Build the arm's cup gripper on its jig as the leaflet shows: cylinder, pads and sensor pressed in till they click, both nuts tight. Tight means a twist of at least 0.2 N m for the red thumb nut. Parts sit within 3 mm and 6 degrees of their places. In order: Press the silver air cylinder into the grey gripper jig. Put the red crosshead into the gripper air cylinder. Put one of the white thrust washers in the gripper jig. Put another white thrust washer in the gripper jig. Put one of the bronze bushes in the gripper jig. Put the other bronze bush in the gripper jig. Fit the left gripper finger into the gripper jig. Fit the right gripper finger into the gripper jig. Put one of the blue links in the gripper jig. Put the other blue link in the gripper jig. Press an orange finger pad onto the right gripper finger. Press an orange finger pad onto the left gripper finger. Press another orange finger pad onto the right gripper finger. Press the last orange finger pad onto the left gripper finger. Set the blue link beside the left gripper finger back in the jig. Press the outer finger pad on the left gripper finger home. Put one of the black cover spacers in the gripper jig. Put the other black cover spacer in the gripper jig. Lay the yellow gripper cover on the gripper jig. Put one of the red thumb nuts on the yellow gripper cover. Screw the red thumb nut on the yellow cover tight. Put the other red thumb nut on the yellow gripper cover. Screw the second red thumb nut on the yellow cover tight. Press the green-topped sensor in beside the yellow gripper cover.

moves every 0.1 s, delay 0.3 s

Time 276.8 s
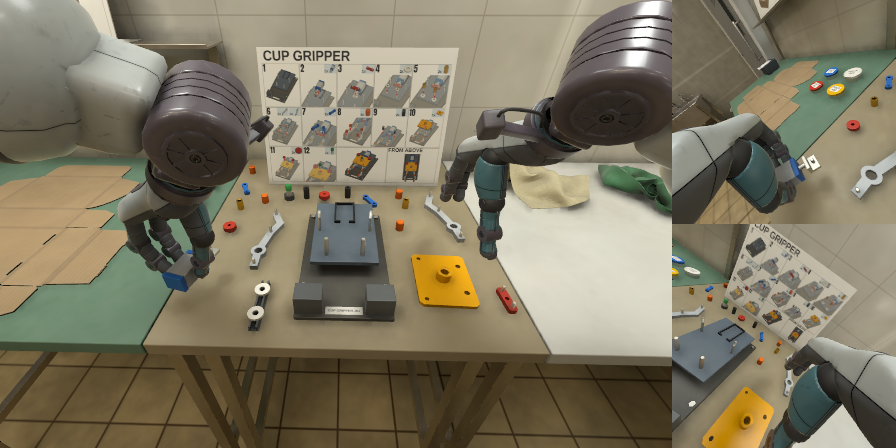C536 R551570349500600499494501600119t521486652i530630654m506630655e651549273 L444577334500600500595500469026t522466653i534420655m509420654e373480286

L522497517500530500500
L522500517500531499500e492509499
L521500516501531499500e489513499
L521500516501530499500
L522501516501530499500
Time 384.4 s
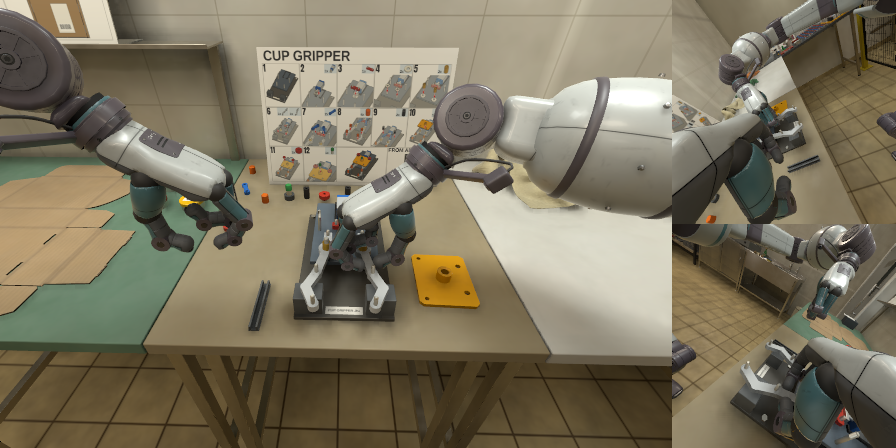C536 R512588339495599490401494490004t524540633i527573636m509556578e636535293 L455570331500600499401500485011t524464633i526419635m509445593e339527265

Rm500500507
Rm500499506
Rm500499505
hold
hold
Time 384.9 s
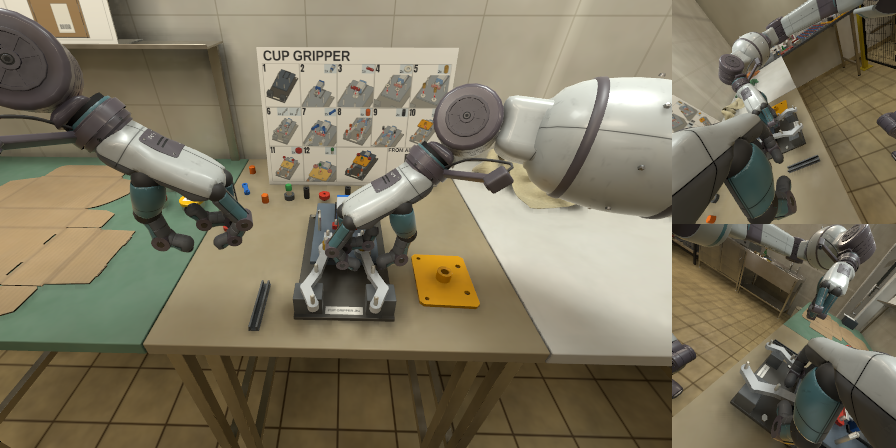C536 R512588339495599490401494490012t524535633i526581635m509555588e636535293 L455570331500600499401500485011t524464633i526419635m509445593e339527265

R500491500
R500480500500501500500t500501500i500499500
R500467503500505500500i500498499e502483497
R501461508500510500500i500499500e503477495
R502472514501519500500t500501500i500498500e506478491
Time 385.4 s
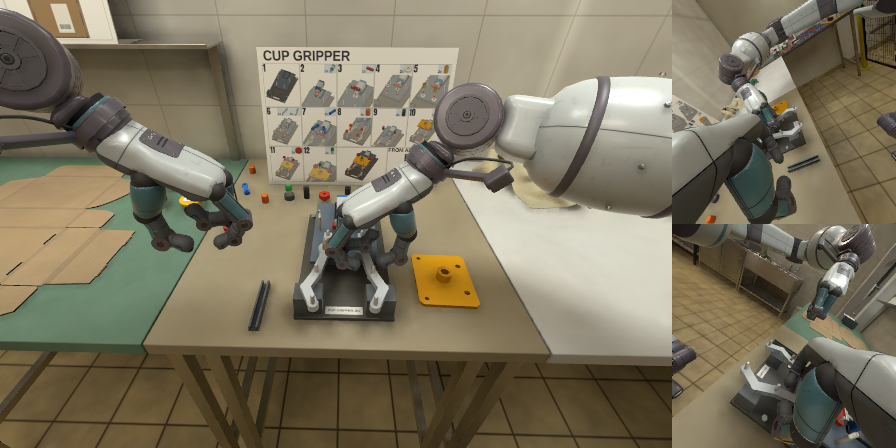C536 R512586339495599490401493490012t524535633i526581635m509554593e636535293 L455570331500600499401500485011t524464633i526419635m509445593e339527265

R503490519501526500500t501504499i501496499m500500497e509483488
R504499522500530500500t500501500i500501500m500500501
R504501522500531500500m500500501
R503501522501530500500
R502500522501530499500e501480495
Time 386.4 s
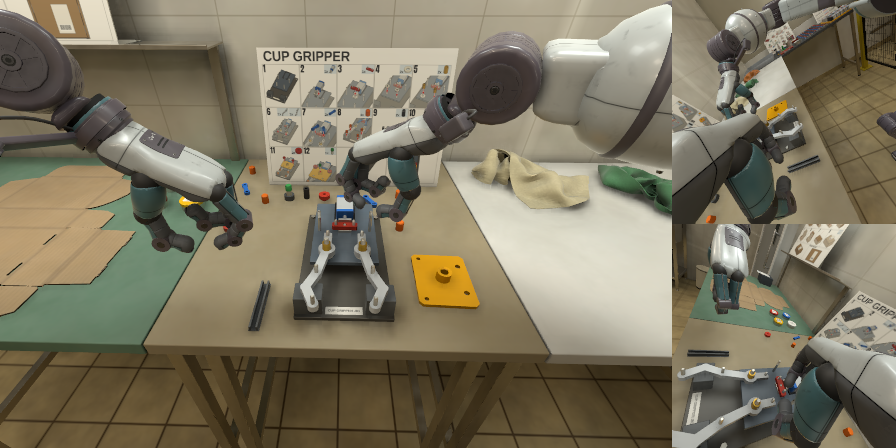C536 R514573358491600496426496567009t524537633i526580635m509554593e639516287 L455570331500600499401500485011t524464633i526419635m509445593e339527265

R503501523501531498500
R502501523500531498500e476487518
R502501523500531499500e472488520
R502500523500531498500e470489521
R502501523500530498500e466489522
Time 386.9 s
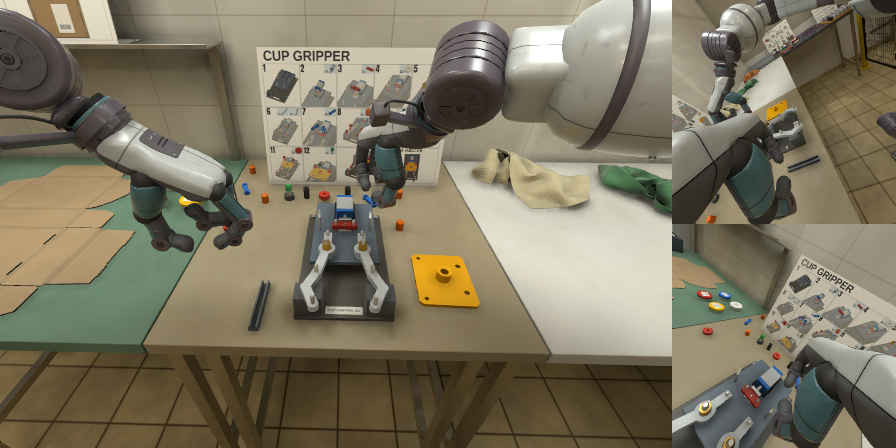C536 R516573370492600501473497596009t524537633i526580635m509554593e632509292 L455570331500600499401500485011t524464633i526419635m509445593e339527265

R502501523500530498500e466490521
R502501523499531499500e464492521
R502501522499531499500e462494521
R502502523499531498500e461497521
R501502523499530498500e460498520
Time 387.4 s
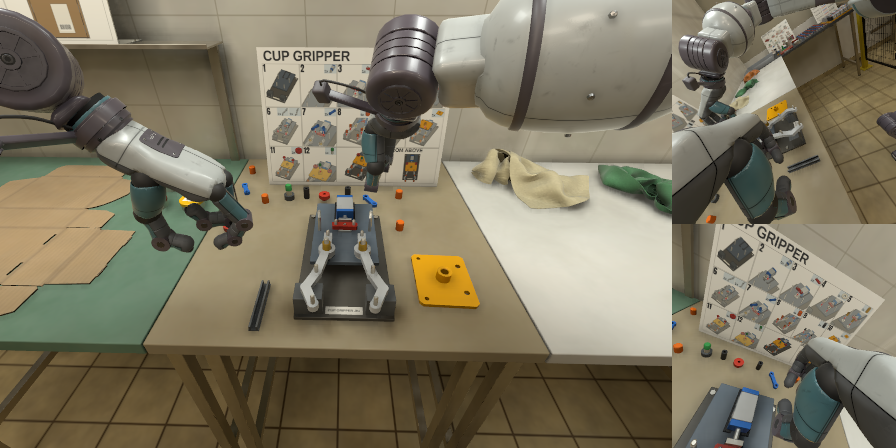C536 R518573382494600503529499596009t524537633i526580635m509554593e616504303 L455570331500600499401499485011t524464633i526419635m509445593e339527265

R501502523499530499500e460501519
R502504523499531499500e461506518
R503509522499529499500e461510518
R501526515499520499500e471516515
R500541508500511499500e484521511
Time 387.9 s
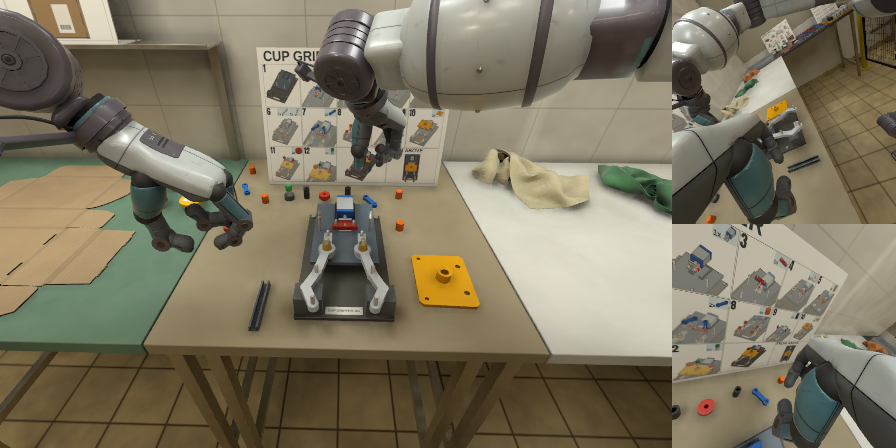C536 R519573395496600504576501565009t524537633i526580635m509554593e597503313 L455570331500600499401499485011t524464633i526419635m509445593e339527265

R500540503
R501526501
R500512499
R500503499
hold
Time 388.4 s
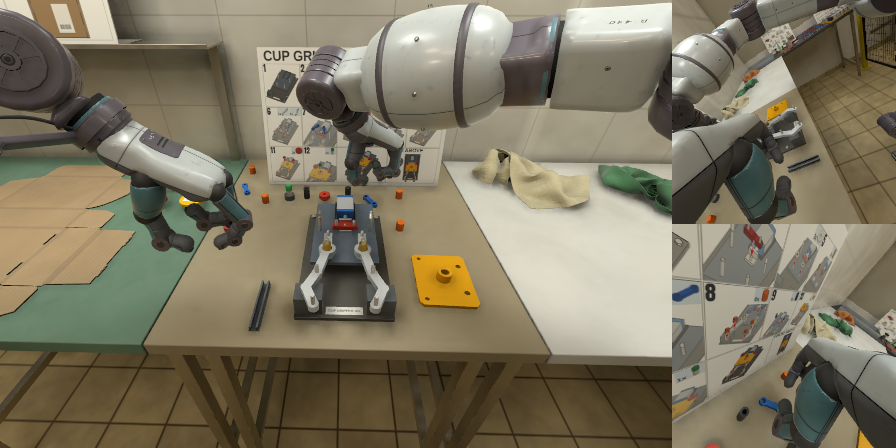C536 R520587401498600504593501537009t524537633i526580635m509554593e585511320 L455570331500600500401500485011t524464633i526419635m509445593e339527264

hold
R499507503500499500500
R498514506500498500500
R497519506500497500500
R498519506500497500500e496508503
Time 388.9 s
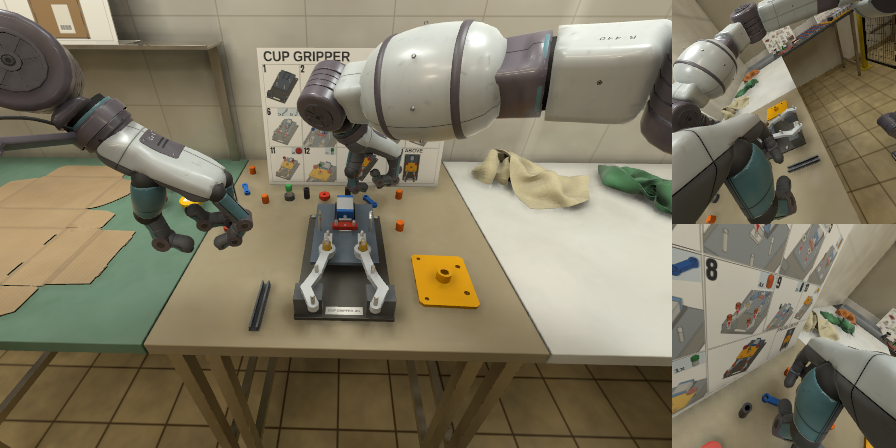C536 R520590401498600504593500538009t524537633i526580635m509554593e585513320 L455570331500600500401500485011t524464633i526419635m509445593e339527265

R499517503e497506502
R499513501
R499507500
Ri500500501
Rt500503501i500498501
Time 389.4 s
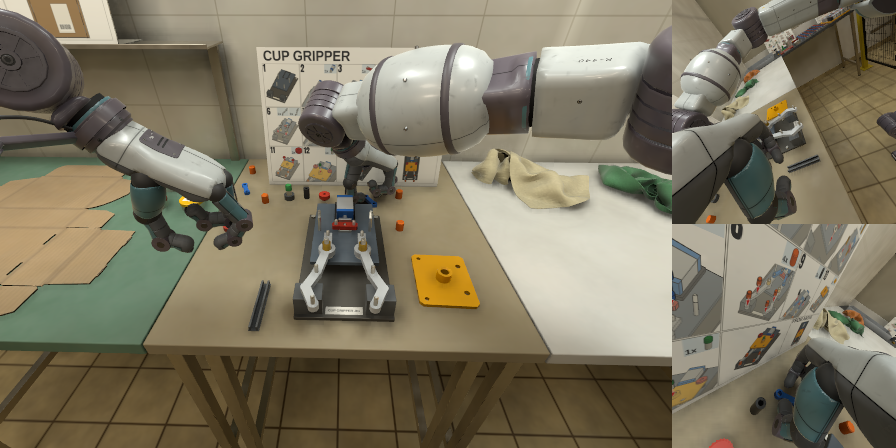C536 R519599404498600503591500541009t524537633i526580635m509554593e583517322 L455571331500600499401500485011t524464633i526419635m509445593e339527265

Rt500504501i500496501
hold
Ri500496501
Rt500502500i500496501
Ri500496501
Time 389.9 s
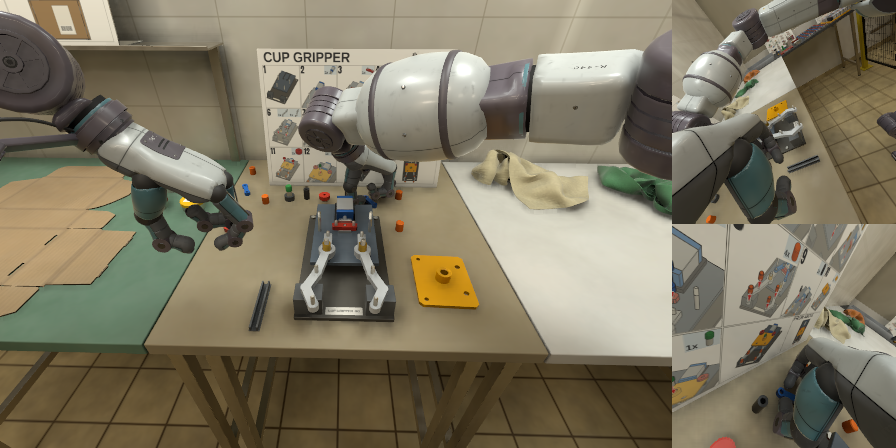C536 R519600405498600504591500541004t524540633i526577634m509554593e583518322 L455571331500600500401500485011t524464633i526419635m509445593e339527265

Rt500503500i500496501
Rt500503501i500496501
Rt500499501i500499501
Rt500500499i500500499m500500499
Rt501502498i501498498m500500496
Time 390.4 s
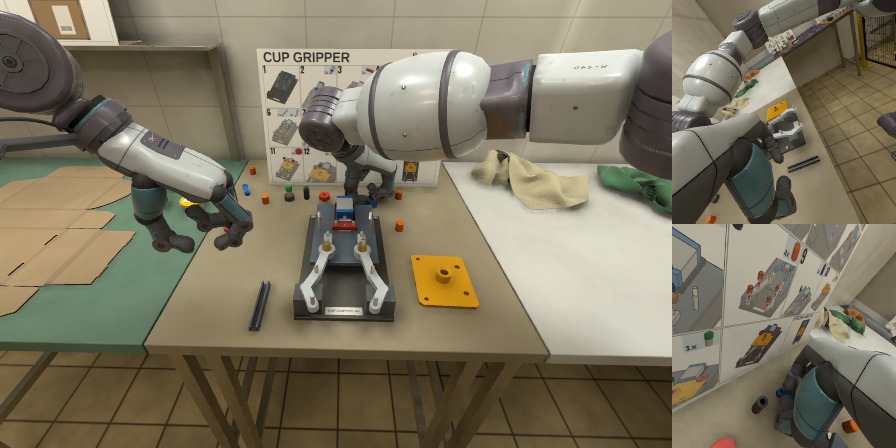C536 R519600405498600505591500541000t524544633i527571635m509554593e583518322 L455571331500600500401500485011t524464633i526419635m509445593e339527265

hold
Rm500500496
Ri500498500m500500496
Rt500502500m500500496
hold
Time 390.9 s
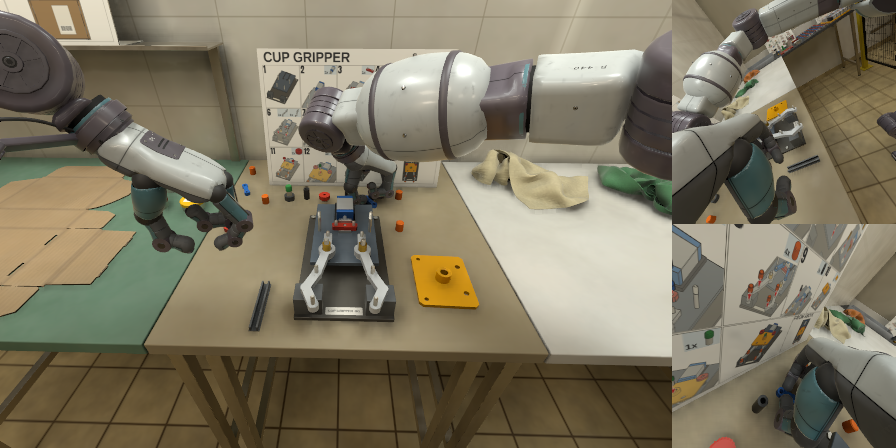C536 R519600404498600504591500541000t524544632i528571634m509554589e583518322 L455571331500600500401500485011t524464633i526419635m509445593e339527265

Rm500500496
R500501500
R500497500500500500500m500500496
R500493500
R500488500t500503499i500497499m500501497
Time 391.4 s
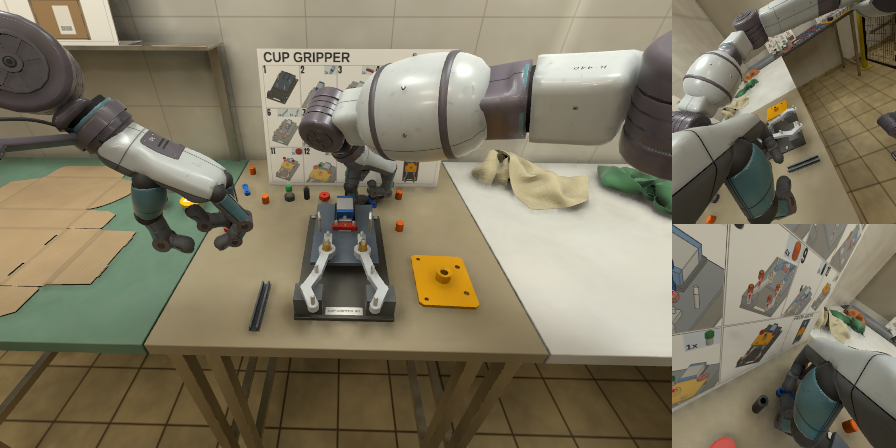C536 R519600404498600504591500541000t524544632i528571634m509554583e583518322 L455571331500600500401500485011t524464633i526419635m509445593e339527265

R500484500
R500481500m500501499
R500473500e499484497
R500462499t501503499i501497499e499477495
R499457496500494500500e506475492
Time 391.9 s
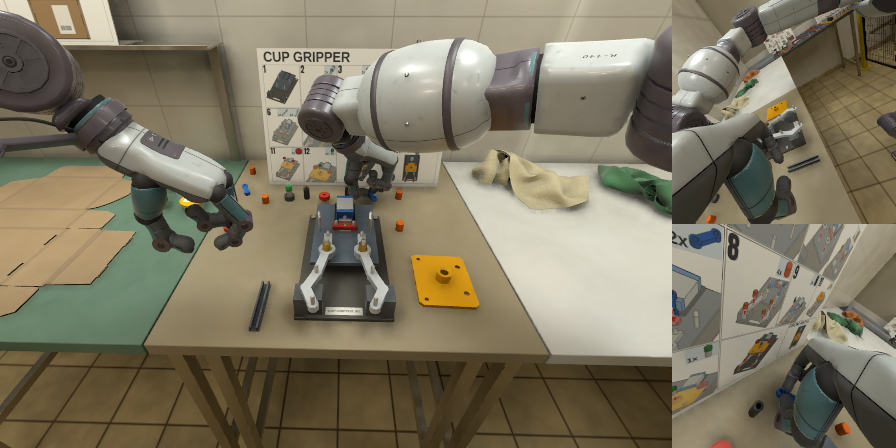C536 R519594404498600505591500541000t524544632i527570635m509555579e584516321 L455571331500600500401500485011t524464633i526419635m509445593e339527265

R498462491500485500500
R499473488500477500500
R499489486500473500500
R498498486500471500500e534496485
R497502485500471500500e535499484
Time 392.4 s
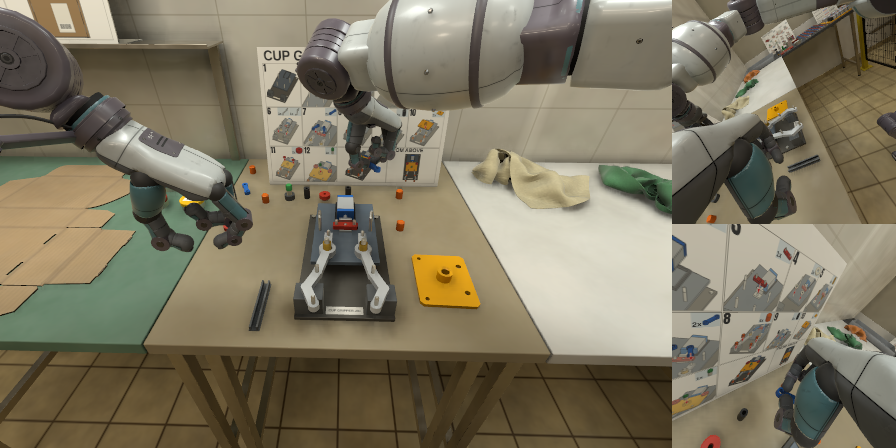C536 R518575402497600504584500554000t524544632i528570635m509555579e587505318 L455570331500600500401500485011t524464633i526419635m509445593e339527265

R497501485500471501500e535503484
R497501485500470501500e534505484
R498500485500470501500e532506484
R498500484500471501500e531508484
R498501485499471501500e530510484
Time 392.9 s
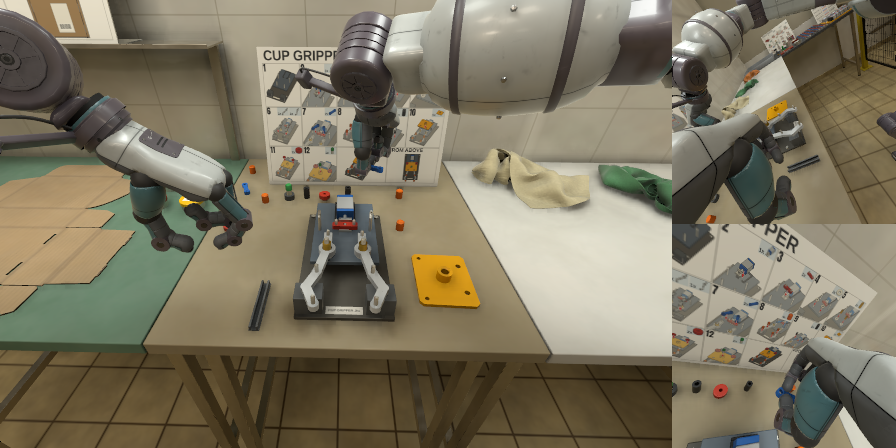C536 R517573394496600503544499590000t524544632i528570635m509555579e604503310 L455570331500600499401500485011t524464633i526419635m509445593e339527265

R497500485499470501500e527511485
R497501485499470501500e525512486
R497501486500471502500e522511487
R497501486500471502500
R497501485499470501500
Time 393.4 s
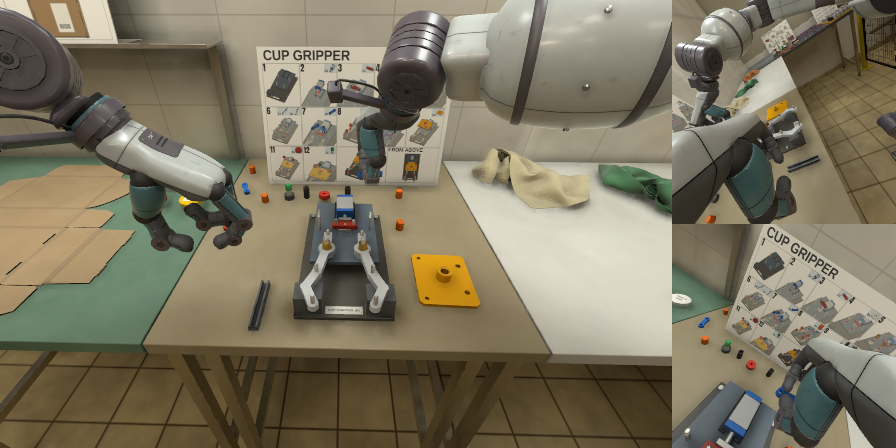C536 R515573385496600500490500600000t524544632i528570635m509555579e619507302 L455570331500600499401500485011t524464633i526419635m509445593e339527264

R498501485499470501500
R497501486499471501500
R497501486499471501500e506515499 Le500500499
R497501485499471501500e502515501
R497501485499471501500e500519504
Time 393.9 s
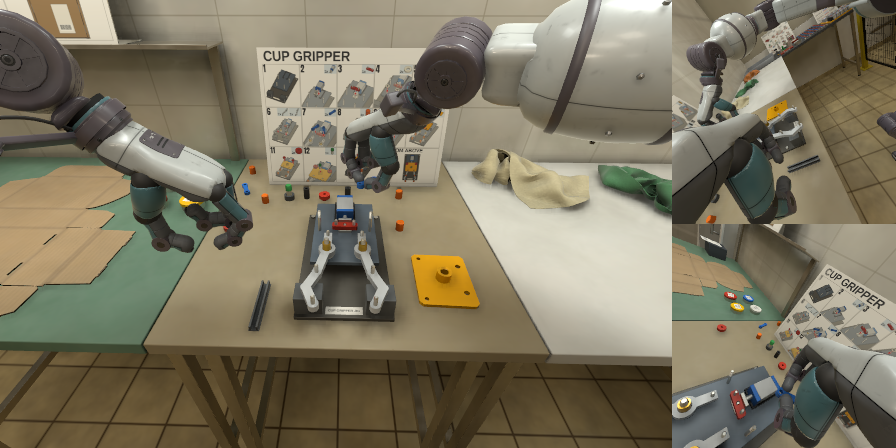C536 R513573377496600497440500580000t524544632i528570635m509555579e628514297 L455570331500600500401500485011t524464633i526419635m509445593e339527265

R497502486498470500500e497520507
R496500486498470500500e492517510 Le500499500
R496501485498471500500e490517511
R496500485499471500500e488515512
R496502485499470500500e486513513
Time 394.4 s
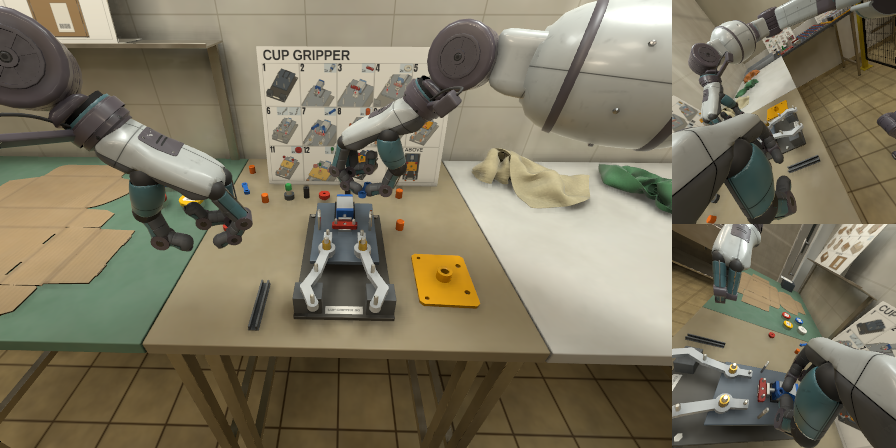C536 R512572369498600495407500536000t524544632i528570635m509555579e629521297 L455570331500600500401500485011t524464633i526419635m509445593e339527265

R496505486498471499500e482512515
R496510487498474499500e481511515
R497516490498481499500e486512511
R499520495499490499500e494511505
R500516499e498509502
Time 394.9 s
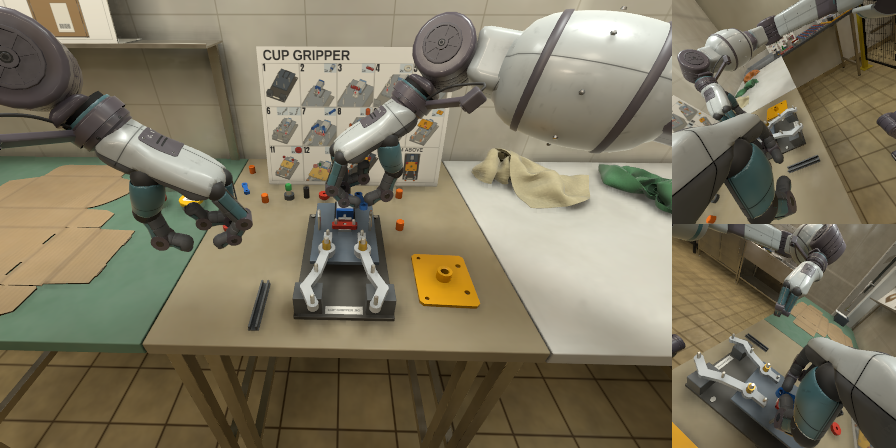C536 R510574361501600495401500484000t524544632i528570635m509555579e623529303 L455570331500600500401500485011t524464633i526419635m509445593e339527265

R500508500499499500500e500503500
Re500500500
R499499500
hold
hold
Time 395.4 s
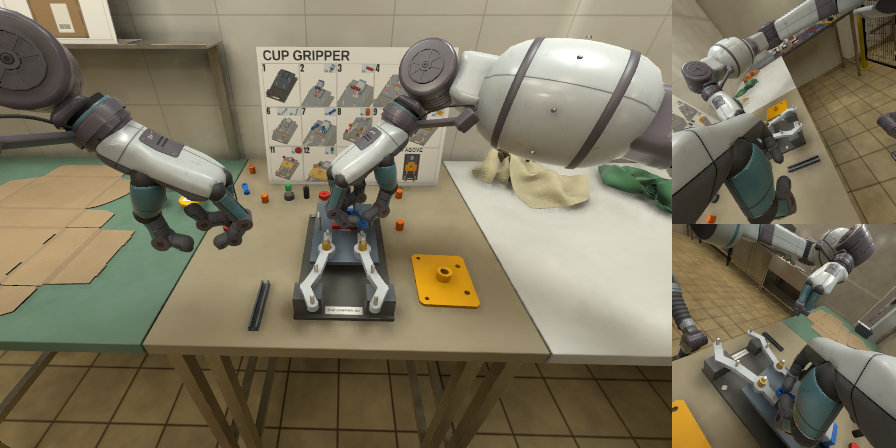C536 R510581359501600494405499470000t524544632i528570635m509555579e620534306 L455570331500600499401500485011t524464633i526419635m509445593e339527265

R500500499501501502500
R500500499502501504500
R501501500502500504500
R501503500501500503500
R500506500
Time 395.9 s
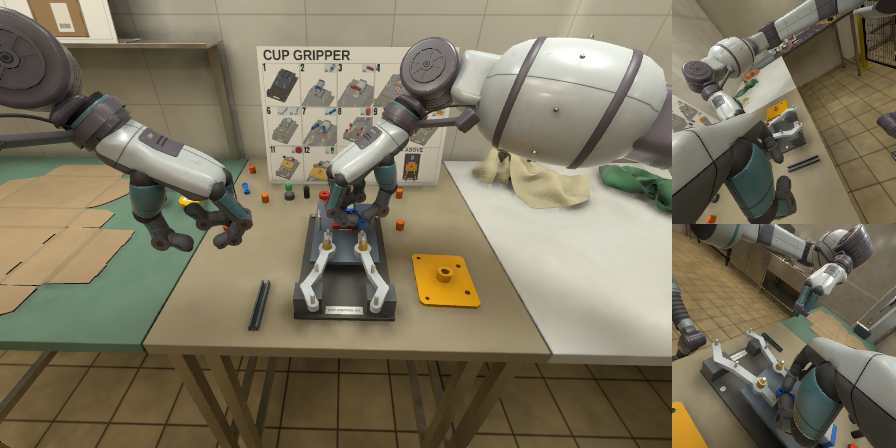C536 R509580359500600494404498471000t524544632i528570635m509555579e621534306 L455570331500600499401500485011t524464633i526419635m509445593e339527264

R500507500
R500505500
R500502501
hold
R499501500
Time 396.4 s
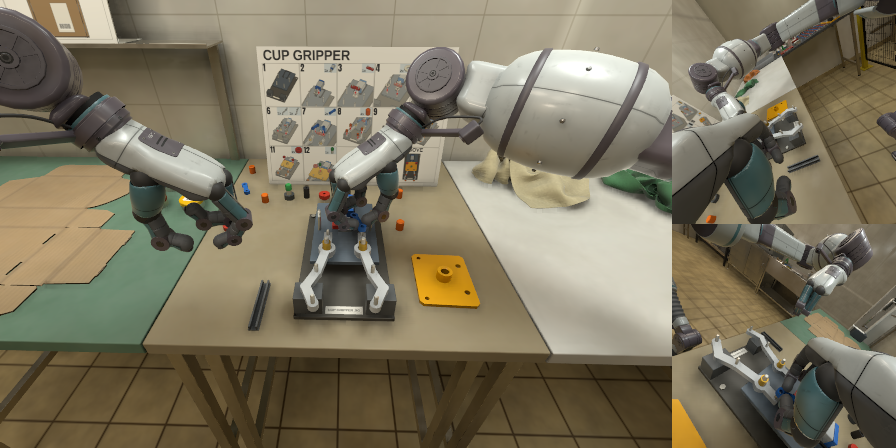C536 R509583359496600496404495471000t525544632i528570635m509555579e623537304 L455570331500600499401500485011t524464633i526419635m509445593e339527265

R499501499
hold
Ri500496498
R501500499
R501501500
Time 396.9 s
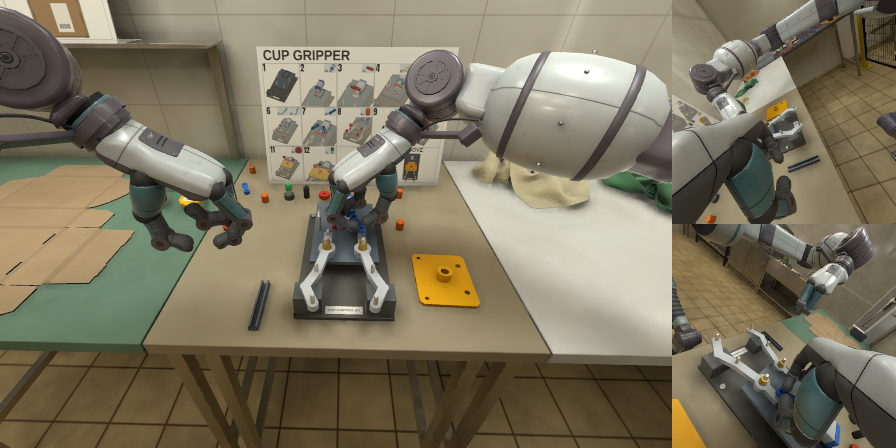C536 R509583359496600496404495471000t525544632i528570635m509555579e622537305 L455570331500600499401500485011t524464633i526419635m509445593e339527265

R501501501
R500501501
R499502500
hold
R500502500
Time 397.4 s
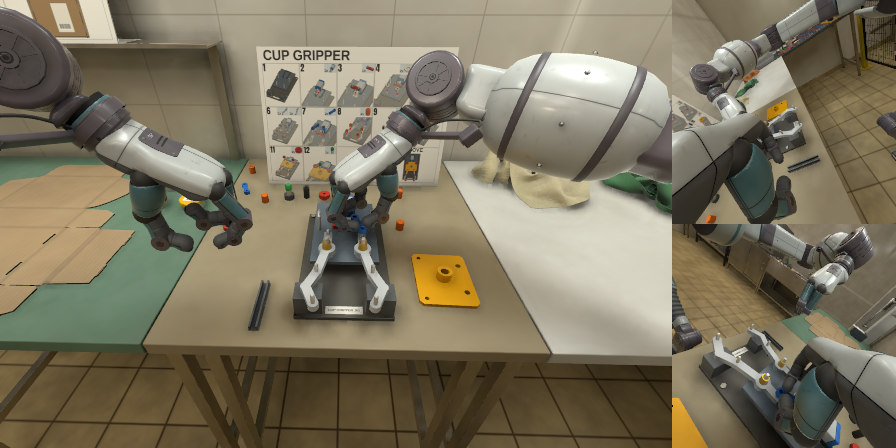C536 R510583359496600496404495471000t525544633i527570635m509555579e623537304 L455570331500600500401500485011t524464633i526419635m509445593e339527265

hold
R500501500
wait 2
R500501500501497500500
R500502499501495500500
hold
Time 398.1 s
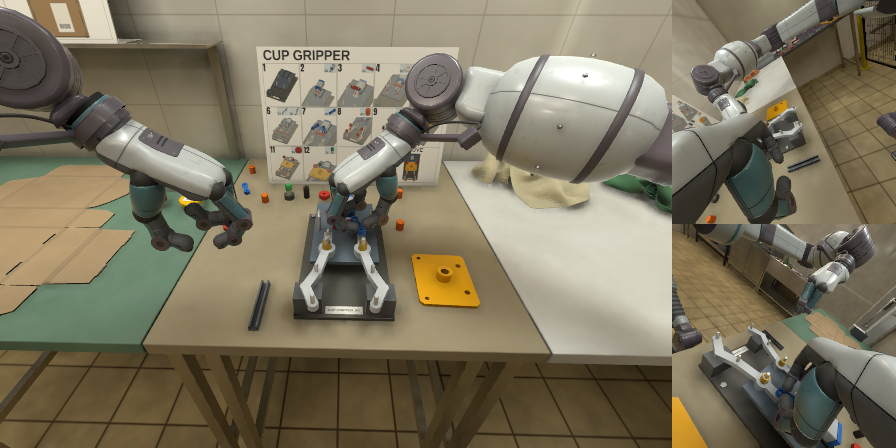C536 R509584359496600496404495471000t525544633i527570635m509555579e623538305 L455570331500600500401500485011t524464633i526419635m509445593e339527265

R500501500499499500500
hold
hold
Rt500502500i500498499
Rt499500500i500499500
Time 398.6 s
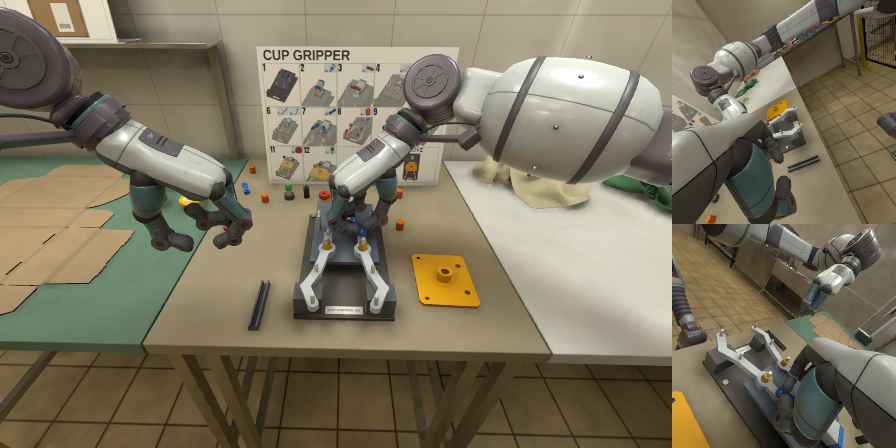C536 R509585359496600496406495467000t525544633i527570635m509555579e622538305 L455570331500600499401500485011t524464633i526419635m509445593e339527265

Rt500499500i500501500
hold
Rt500499500i500502500
Rt500498500
Rt500494500i499505500m500500501
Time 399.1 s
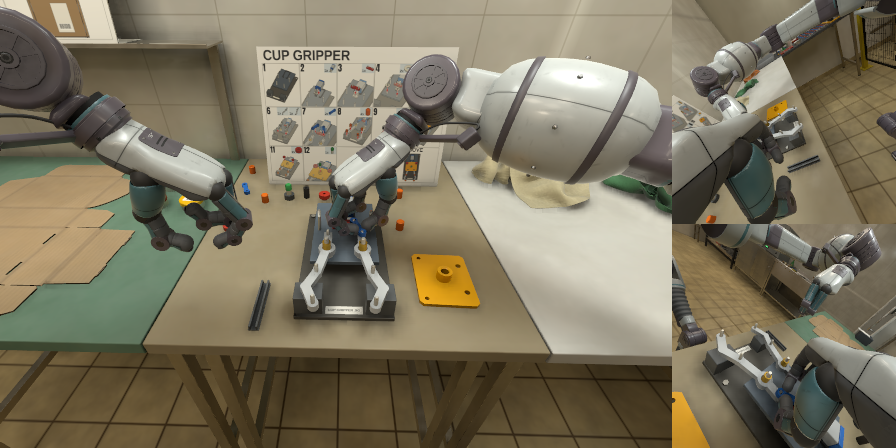C536 R509585359496600496406495467000t524543633i527570635m509555579e622538305 L455570331500600500401500485011t524464633i526419635m509445593e339527265

Rt500493500i499506500m500499506
Rt499495500m500500507
Rt500499500m500500507
Rt500502500m500500507
Rm500499506
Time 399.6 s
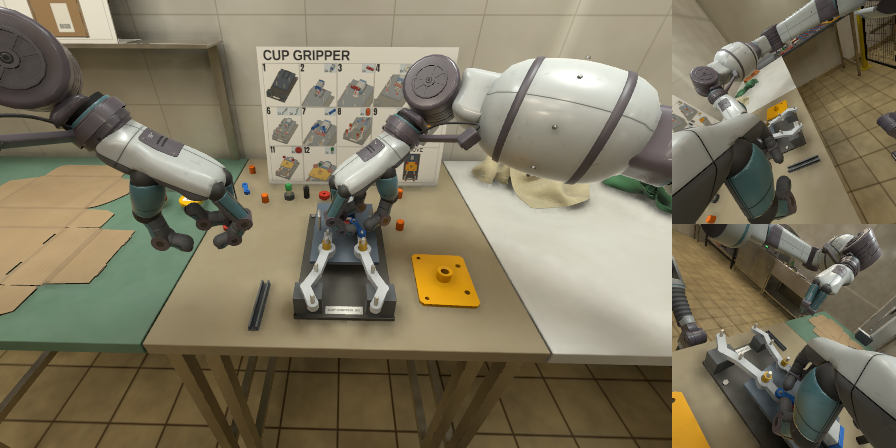C536 R509585359496600496406495467007t525538633i527576635m509555581e622538305 L455570331500600499401500485011t524464633i526419635m509445593e339527265

Rm500500505
hold
Rm500500501
R500495500
R499486500e501490499
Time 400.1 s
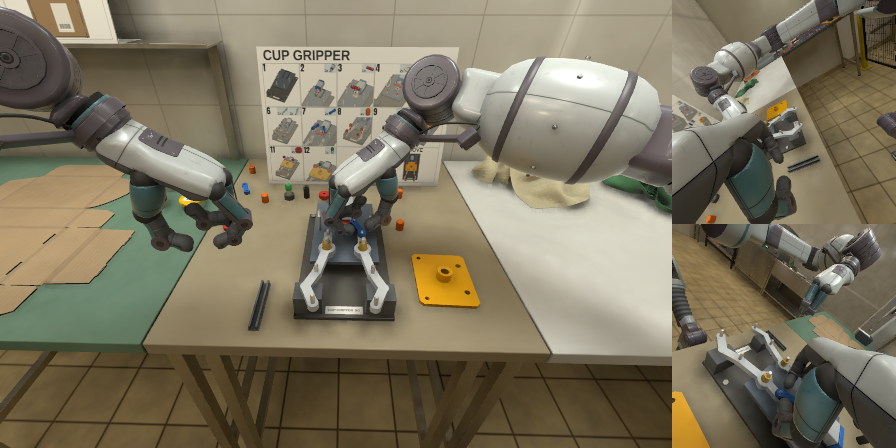C536 R509585359496600496406495467007t524538633i526578635m509554592e622539305 L455570331500600500401500485011t524464633i526419635m509445593e339527265

R494477506502504500500t499502500i500498500e498485501
R485472515503511500500t500503499i501497499m500500499e493482504
R475477525504519501500t500508497i501492497m500500496e491481505
R467489533506525501500t501512495i502489495
R462498537508528500500t500498501i500502501m500500502
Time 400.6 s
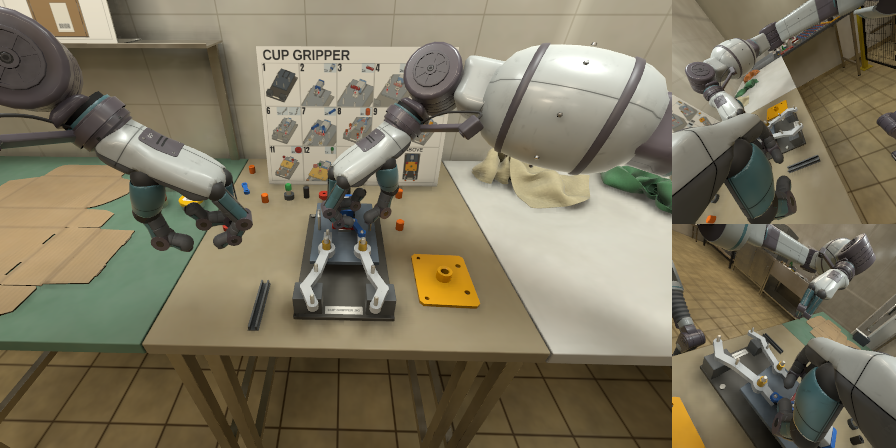C536 R508579360496600497405495469007t525539633i526578635m509554593e621535305 L455570331500600499401500485011t524464633i526419635m509445593e339527265

R460500539508529499500t499494503i499506503m500500503e475474512
R460500538508530498500
R459500538509530498500m500500501
R459500539509529497500
R459501539508529496500e444467515
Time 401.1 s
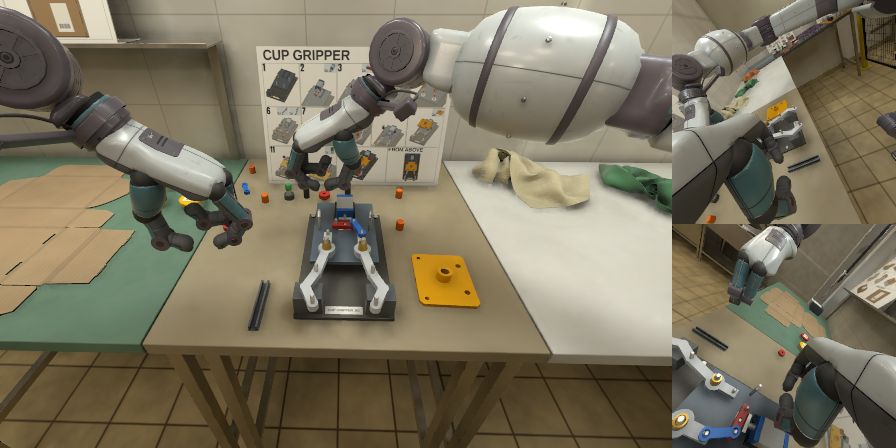C536 R489574380500600509402498518002t524542632i527575635m509554592e607520312 L455570331500600499401499485011t524464633i526419635m509445593e339527265

R459501540507530496500e434470515
R458500540507530495500e425477514
R458501541507529493500e419490512
R458501542506529493500e414510512
R464511536505526494500e423530511
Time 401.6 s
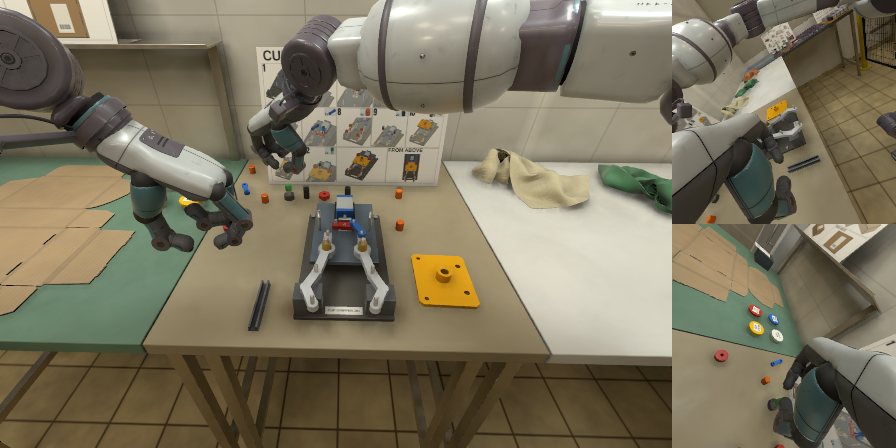C536 R471574399513598515422500563004t524540633i527576635m509554593e583508319 L455570331499600499401499485011t524464633i526419635m509445593e339527265

R474527525504519495500e442542508
R486536514503511496500e467544505
R495530506503504498500e489536504
R499519501e500524503
hold
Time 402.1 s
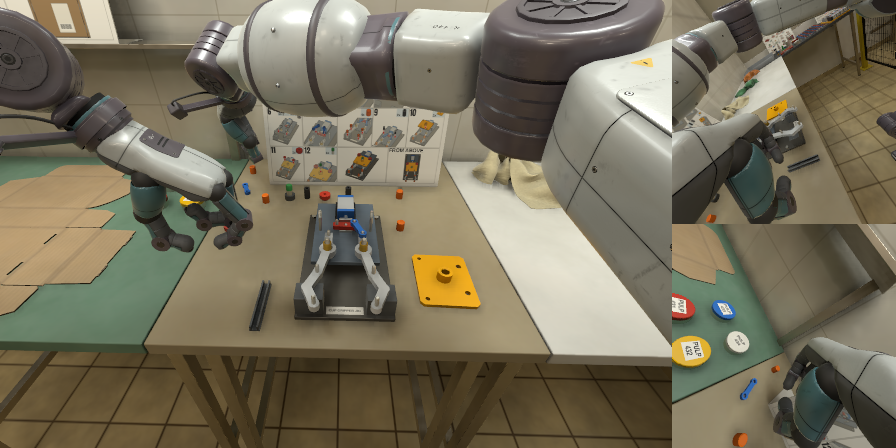C536 R453579418530595510460503592004t524540633i527576635m509554593e544517326 L455571331500600499401500485011t524464633i526419635m509445593e340527265

hold
R500500500
hold
hold
hold
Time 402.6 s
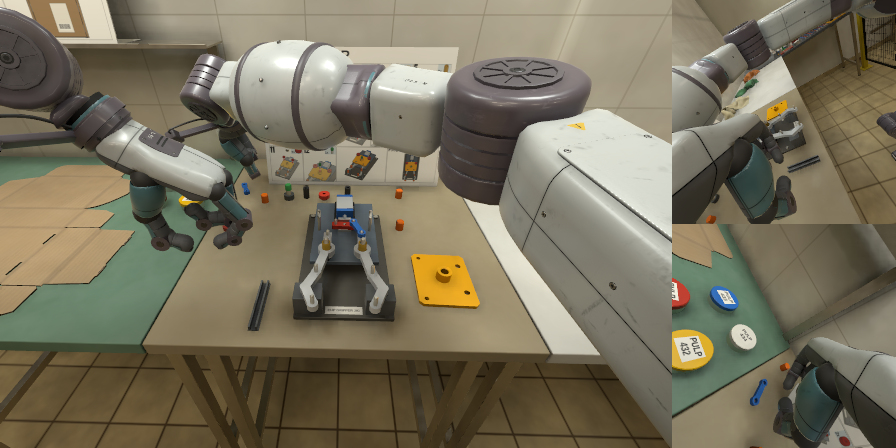C536 R451587420532594512463501593004t524540633i527576635m509554593e541527327 L455570331500600500401500485011t524464633i526419635m509445593e339527265

hold
R500500500
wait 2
R500508500e501513501
R500516500500501500500e499522502
R500521501
R499519501
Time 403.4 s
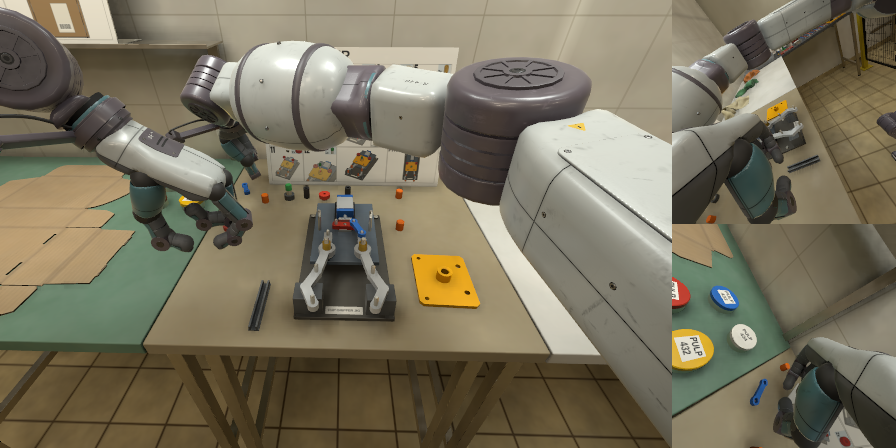C536 R451588420532594512463501593004t524540633i527576635m509554593e541527327 L455570331500600499401500485011t524464633i526419635m509445593e339527265

R498515499
R496511498
R493506497
R490503496
R488502495
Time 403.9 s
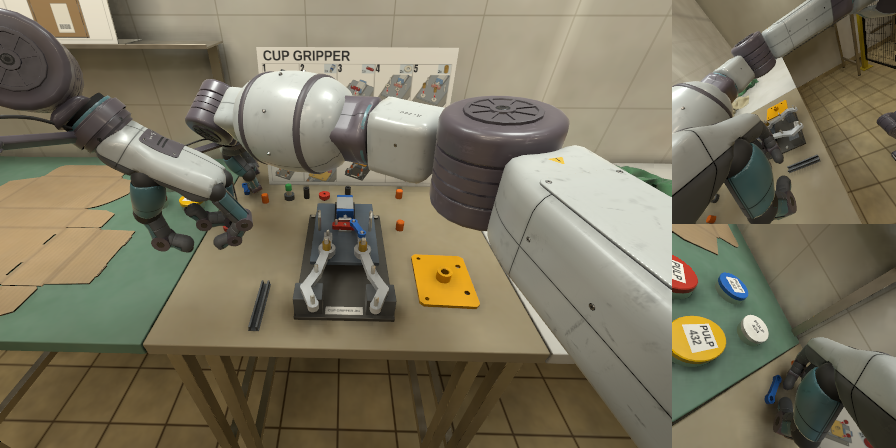C536 R450597420532594511464501593004t524540633i527576635m509554593e540536327 L455570331500600499401500485011t524464633i526419635m509445593e339527265

R488501495
R489500496
R491498497i499501501
R496491498
R500483499i500500501
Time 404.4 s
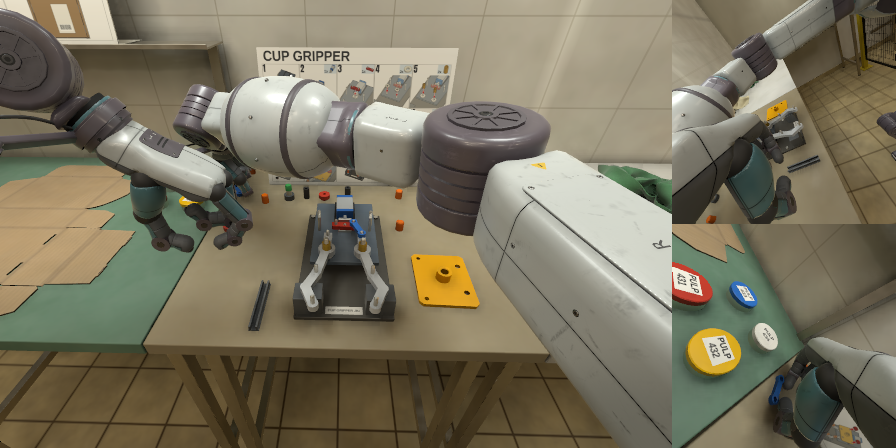C536 R445598418532594512464501593004t524540633i527576635m509554593e536537327 L455570331500600500401500485011t524464633i526419635m509445593e339527265

R501480500e500487500
R500483500i500499500
R500490500
R500497500
hold
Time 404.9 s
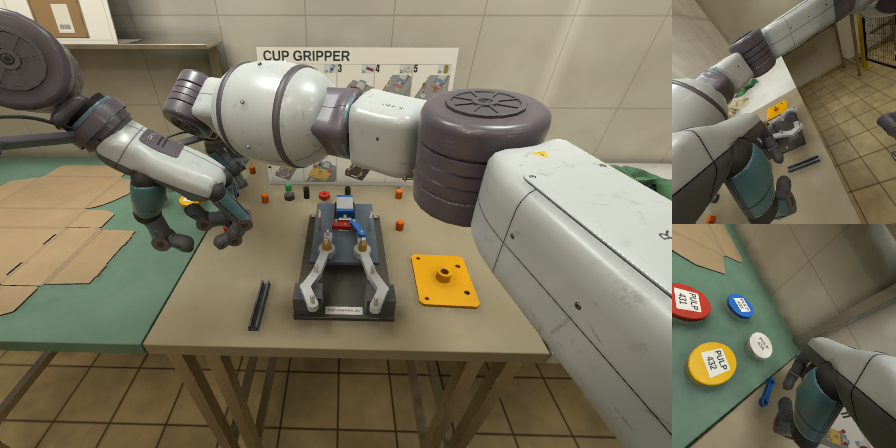C536 R444591417532594512464501593004t524540633i526576636m509554593e535534327 L455570331500600499401500485011t524464633i526419635m509445593e339527265

hold
R500490500
R500479500 L500500501t500499500i500501500
R500463500 L498502508500499500500t500499499i500502499m500500499
R500451500e497473497 L496504517500498500500t500499500i500501500m499500500
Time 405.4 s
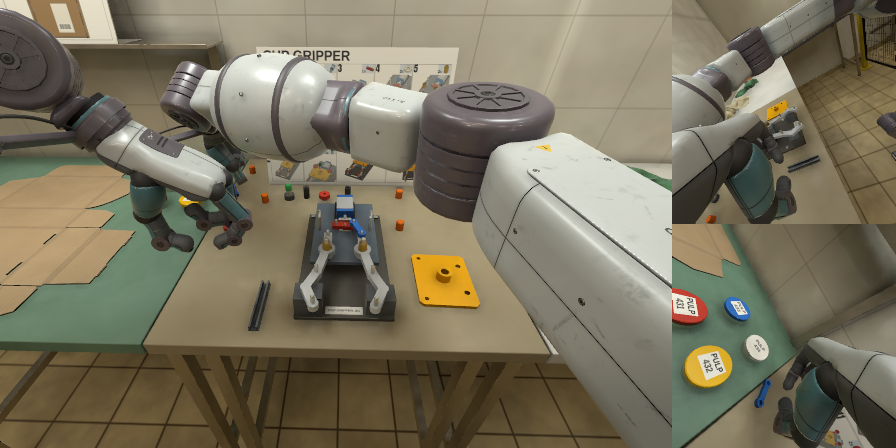C536 R444589417532594511464501593004t524540633i526576636m509554593e535532327 L455570331500600499401500485011t524464633i526419635m509445593e339527265

R500442500e496467495 L494507529500497500500t500499499i500502499
R500440500e494469494 L491509539499495500500t501496499i501504499m500500497
R501439500e491468493 L490511548499494500500t500500501i500500501m500500501
R506442499 L489512553500494500500t500501501m500500501
R525457494499502502500 L488513555500494500500e514503523
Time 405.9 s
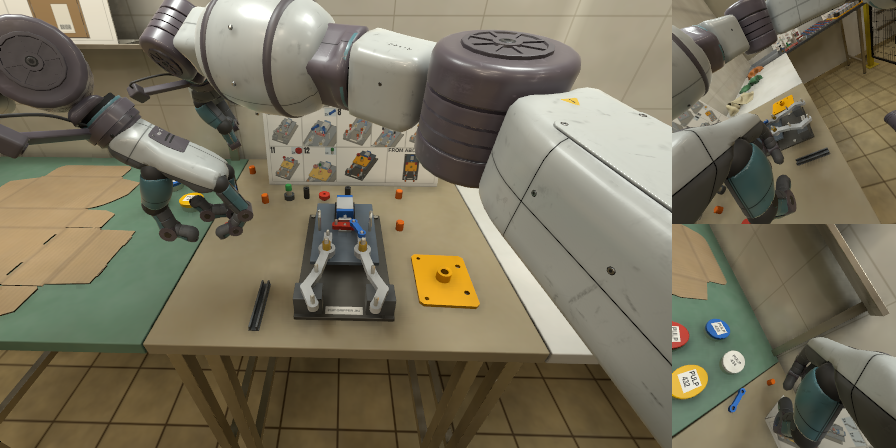C536 R444565417532594512464501593004t524540633i526576636m509554593e534522326 L453573341500600499402500482009t524463633i526421634m508445593e340528267

R546476489498504504500 L488512555500494500500e516505525
R560490487498505505500e567496503 L490513555500493500500e516505523
R563497486498505505500e570499500 L490512555500493501500e519504526
R562500485497506505500e568503496 L488512554500493501500
R561502484497506506500e565508494 L488513554500494500500
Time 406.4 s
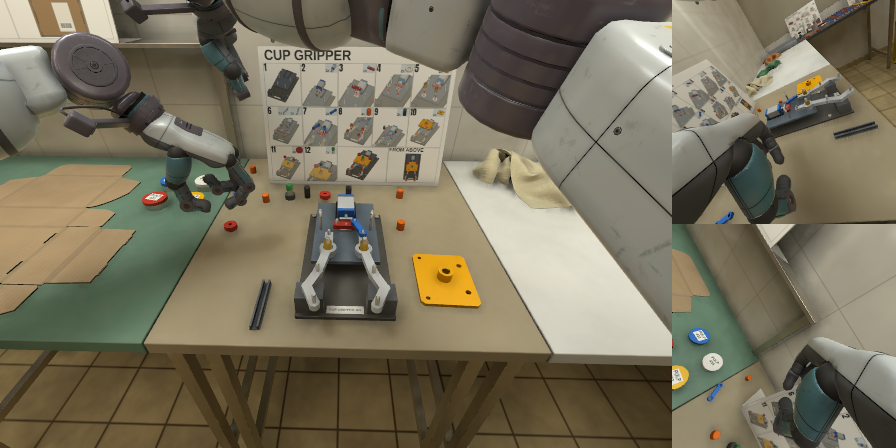C536 R460542413528596509468500595004t524540633i526576636m509554593e551508324 L446580372501600496405500470009t524463633i526421636m508445593e350529282

R561502485497505506500e564508490 L488513555501494500500
R563501485497505505500e562507486 L489512554501493500500
R564501484497505505500e560509483 L490511549500494500500
R563502484497506505500e558511480 L491509543500495501500
R562501485497506506500e556510477 L493506533501496501500
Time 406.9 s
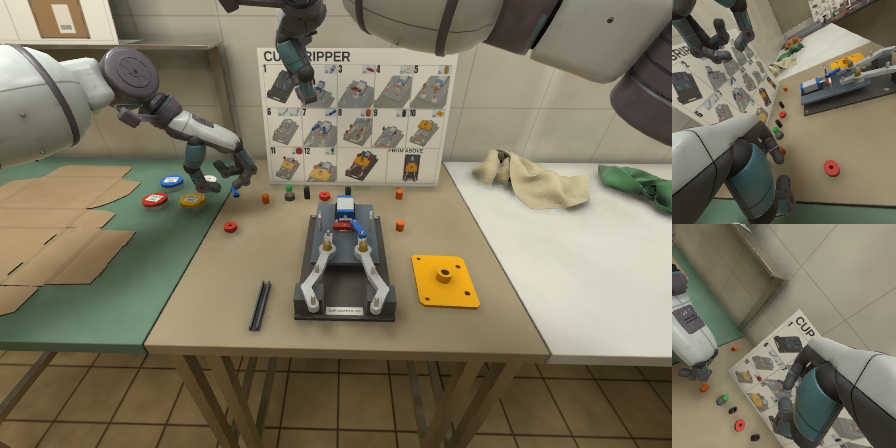C536 R489543405519598505476500597004t524540633i526576636m509554593e580511321 L440587398502600495408499460009t524463633i526421636m508445593e360532294

R562501485498505506500e553510475 L495504521501497501500
R562500484498505505500e552508471 L498500510
R562501483498505505500e550511469 L500501502
R562500484499505505500e547511466
R559506485498505505500e544514466 L500500500501500500500
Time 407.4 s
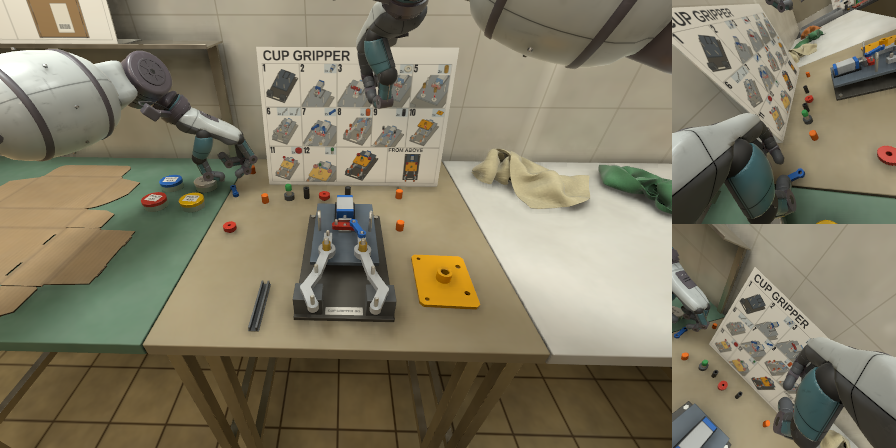C537 R522542397510600501486500599004t524540633i526576636m509554593e611516309 L436590416502600494412498453009t524463633i526421636m508445593e372534305

R545524489498504504500e534517472
R528544494499502503500e525522479 L500500500
R512553498
R503553499
R499539500
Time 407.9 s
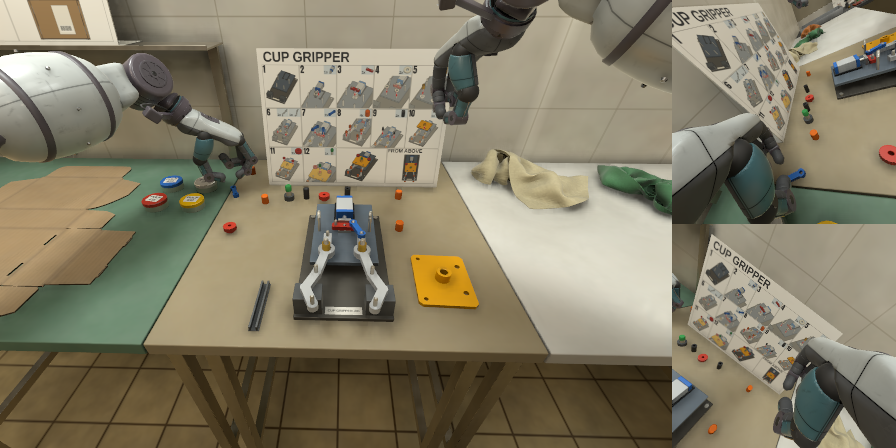C536 R550550389501600499494501600004t524540633i526576636m509554593e635524293 L436591416501600495412499453009t524463633i526421636m508445593e372535306

R500525500
R500511500
hold
R499501500
hold
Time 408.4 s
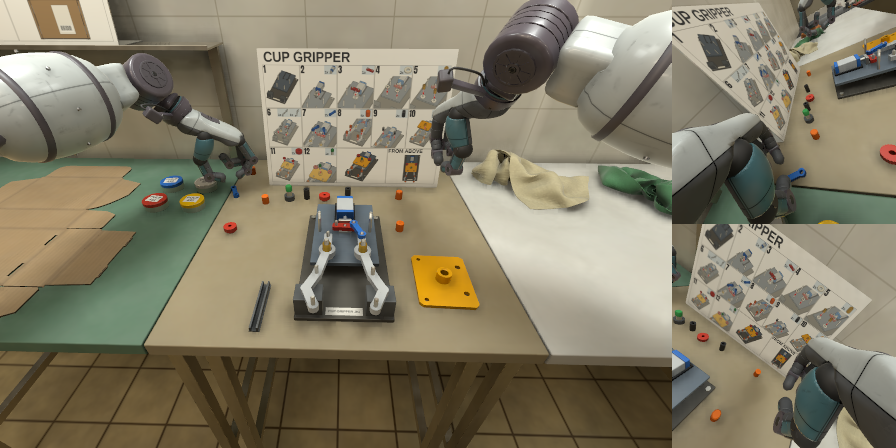C536 R552570389500600499494501600004t524540633i526576636m509554593e640535288 L436591416501600495412499453009t524463633i526421636m508445593e372535305

R500500500
hold
hold
R500499500
R500499500
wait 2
